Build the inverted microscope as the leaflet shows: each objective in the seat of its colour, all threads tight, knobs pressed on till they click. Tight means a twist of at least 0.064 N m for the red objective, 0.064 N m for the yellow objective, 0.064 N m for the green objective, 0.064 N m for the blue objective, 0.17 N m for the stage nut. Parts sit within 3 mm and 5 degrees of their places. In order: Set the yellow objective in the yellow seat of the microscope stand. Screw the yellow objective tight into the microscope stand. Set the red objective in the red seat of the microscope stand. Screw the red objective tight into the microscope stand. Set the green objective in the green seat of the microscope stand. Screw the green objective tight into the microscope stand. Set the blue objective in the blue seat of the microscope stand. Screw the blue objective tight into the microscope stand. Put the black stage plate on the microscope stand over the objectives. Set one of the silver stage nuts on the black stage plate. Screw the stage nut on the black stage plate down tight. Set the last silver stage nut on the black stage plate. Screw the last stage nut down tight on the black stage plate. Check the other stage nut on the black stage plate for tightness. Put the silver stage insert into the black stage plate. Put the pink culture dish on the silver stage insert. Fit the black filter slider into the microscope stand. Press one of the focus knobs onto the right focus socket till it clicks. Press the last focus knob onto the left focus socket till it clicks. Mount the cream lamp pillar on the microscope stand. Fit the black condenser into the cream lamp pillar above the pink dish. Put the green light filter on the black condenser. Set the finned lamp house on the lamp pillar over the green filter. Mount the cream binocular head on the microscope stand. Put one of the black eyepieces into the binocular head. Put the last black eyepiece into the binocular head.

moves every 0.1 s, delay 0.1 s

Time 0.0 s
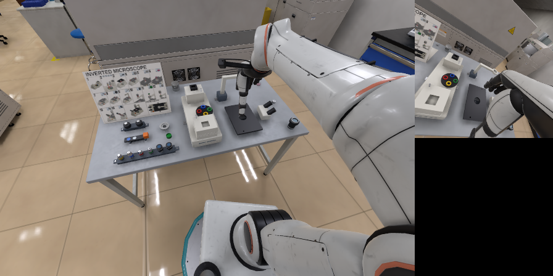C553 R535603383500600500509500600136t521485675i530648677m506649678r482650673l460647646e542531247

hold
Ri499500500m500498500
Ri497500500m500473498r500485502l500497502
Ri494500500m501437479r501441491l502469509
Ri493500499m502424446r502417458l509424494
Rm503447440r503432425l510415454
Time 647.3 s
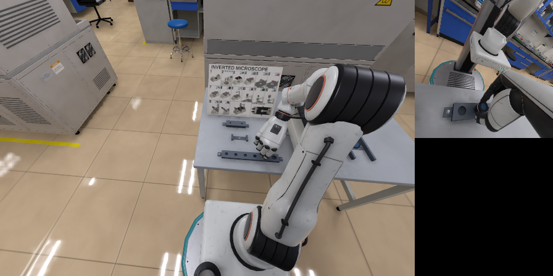C553 R576666349501600500443500418012t521541677i522588678m509562597r486557586l470557577e560543301

R500498500
R500490500m500500496r500501496l500501497
R502480498m500500496l500501497
R511469493502502501500
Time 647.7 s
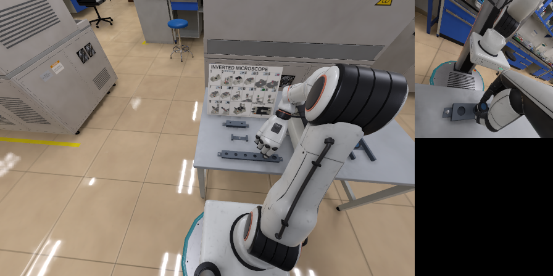C553 R576662349501600500443500418012t521541677i522588678m509563592r486558581l469559574e559541299

R521461487506504503500m500501497r499502498
R533456479513509505500
R541455474518513507500
R544458472521515507500
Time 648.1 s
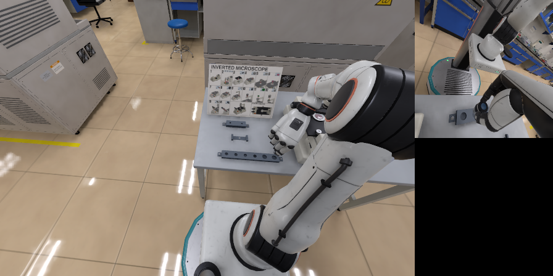C553 R589644342494598519433510427013t521541677i522588678m509564589r486560580l469559573e559534281

R543463474521516505500
R544464474522516504500
R545466474523516503500
R547468475522515501500
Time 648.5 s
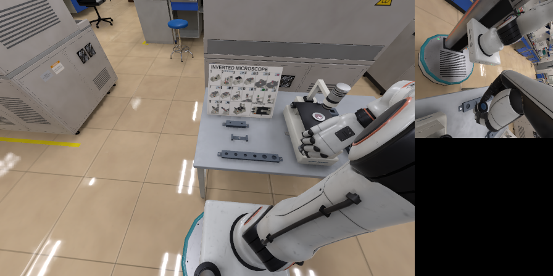C553 R608628333495585553416525451013t521541677i522588678m509564589r486560580l469559573e554531266

R547470478519514499500
R542477485513510498500
R534487493507505499500
R522497501502502499500
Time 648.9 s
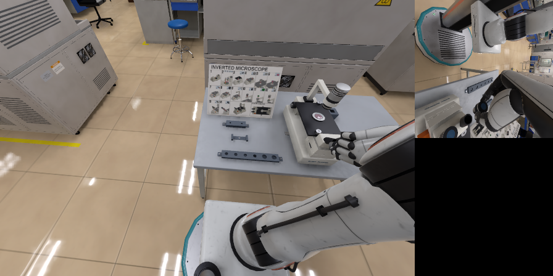C553 R627617328504571570410534471013t521541677i522588678m509564589r486560580l469559573e558531264

R511503506
R503505507
R500504505
hold
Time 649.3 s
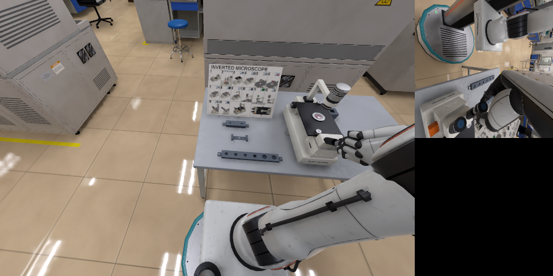C553 R630618330505572570410534471013t521541677i522588678m509564589r486560580l469559573e561532265

hold
hold
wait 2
R499499500501500500500
hold
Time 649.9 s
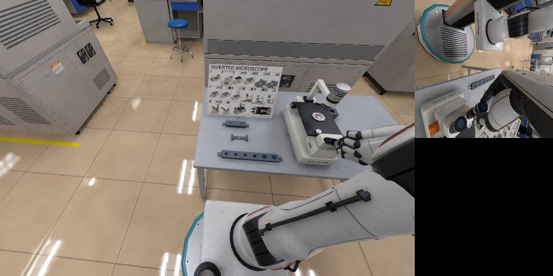C553 R630619330505572570411534472013t521541677i522588678m509564589r486560580l469559573e560532265

R500501501t504524493i503478493r500501499
R500502502
R499503503
R499503503501500500500
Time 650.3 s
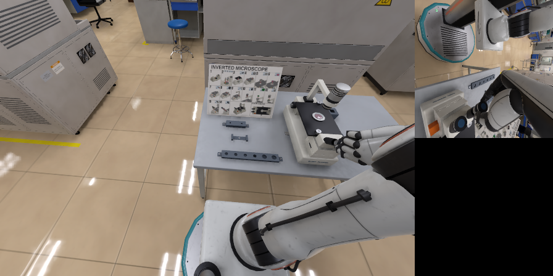C553 R630619331505571570411535472013t522541677i522588679m509564589r486561579l469559573e561532265

R499503503
R499503503
R499503504
R500504504
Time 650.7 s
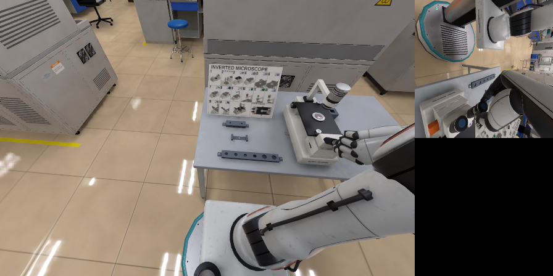C553 R630621332505570571410535472013t522542677i522588679m509564589r486561579l469559573e561532265

R500504504
R500503504
R500503504
R500503504
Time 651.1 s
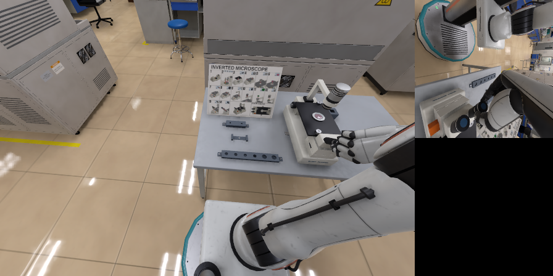C553 R630623334505571571410535472013t522542677i522588679m509564589r486561579l469559573e563532266

R500503503
R500503503
R500504504
R499504504
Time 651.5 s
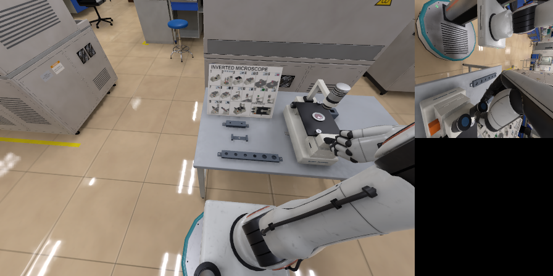C553 R630624336505570571411535472013t522542677i522588679m509564589r486561579l469559573e564533267

R499499500
hold
hold
hold
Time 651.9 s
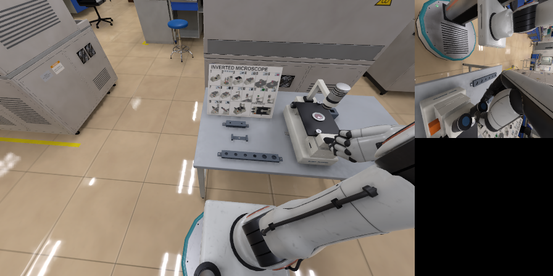C553 R630624336505570571411535472013t522542677i522588679m509564589r486561579l469559573e564533267

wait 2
Rt502523493i504478493
Rt501511497i502489497
Rt500499500i499500500
Ri499501500
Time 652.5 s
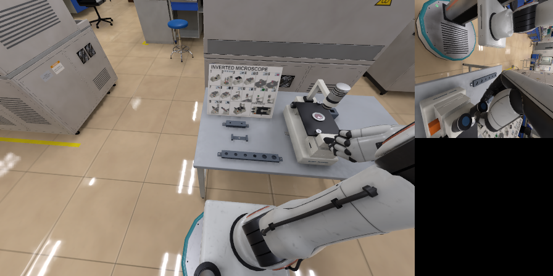C553 R630624336505570571411535472014t522540677i522589679m509564589r486561579l469559573e564533267

Rt500499500i499502500
Rt500499500i500502500
Rt500497500i500503500
Rt500493500i500508499m500500503r500497504l501498505
Rt500496500i500506499m500498510r500497509l500498505
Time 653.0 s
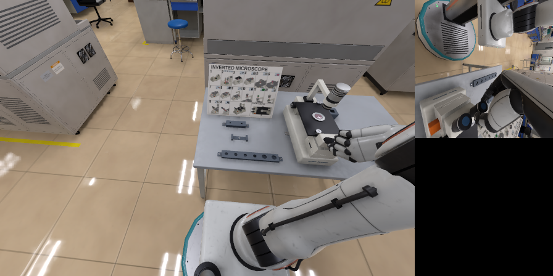C553 R630624336505570571411535472019t522537677i521593679m509564589r486561580l469559573e564533267

Rt499499500m500499507r500497509l501497505
Rm500497507r500499503l501499506
R499497496t500496500i500504500m500498505r500500503l501499506
R499492491t500496500m500499505r500500503
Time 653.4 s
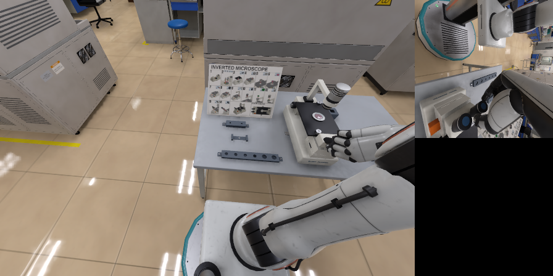C553 R630624336505570571411535472023t521535677i522598678m509560599r486557588l470556581e563532267

R498484484r500501504l500500503
R498476478m500501502r500500503
R498470477m500501502
R498466480m499501502
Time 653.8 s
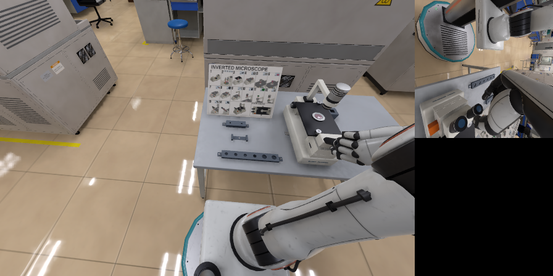C553 R629618330506570571411535472029t521531677i522602678m509560603r486557592l469555585e560531264

R498468485m499501502r500500501
R499473491499500500500
R500481495
R500487498
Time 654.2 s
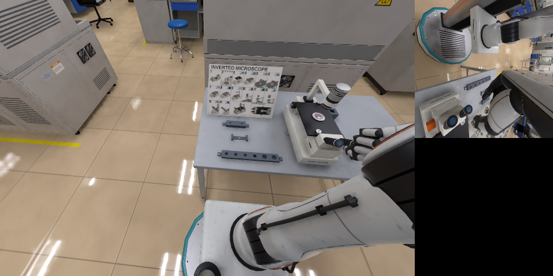C553 R629604323506570571411535473030t521531677i522603678m508561605r486557594l469556585e555531262

R499493500
R500496501
R500497500
hold
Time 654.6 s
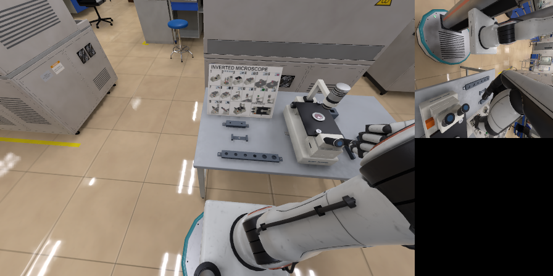C553 R629601322506571570411535472030t521531677i522603678m508561605r486557594l469556585e555531262

hold
R499500500
hold
hold
R499500501
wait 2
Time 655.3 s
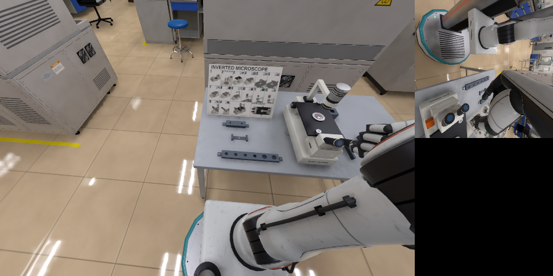C553 R629601322506571571411535472030t521531677i522603678m508561605r486557594l469556585e555531262

hold
hold
R499500500
hold
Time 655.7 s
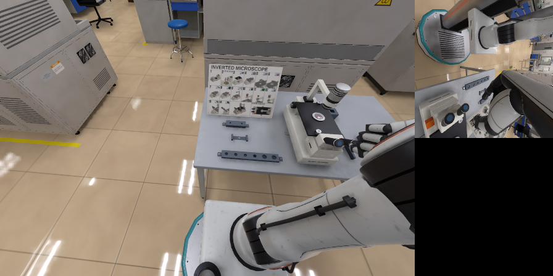C553 R629601322506571571411535472030t521531677i522603678m508561605r486557594l469556585e555531262

hold
hold
hold
hold
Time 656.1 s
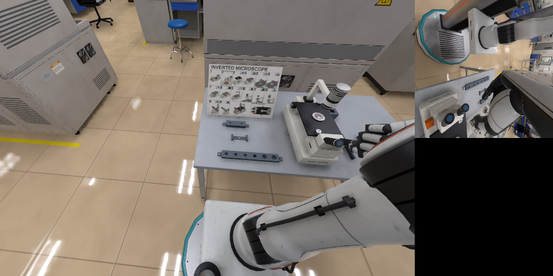C553 R629601322506571571411535472030t521531677i522603678m508561605r486557594l469556585e554531262

done
